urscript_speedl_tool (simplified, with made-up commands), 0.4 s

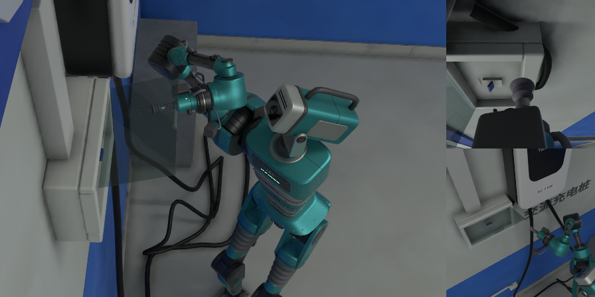R -70 1035 898, -95 3 -32, -6 97 26, 40. Camera 2553, 7 79 61, 100 -8 0

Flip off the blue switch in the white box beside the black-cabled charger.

speedl(in_tool([-0.147, -0.136, 0.106, 0.42, 0.16, -0.27]), a=5)
rq_move(0)
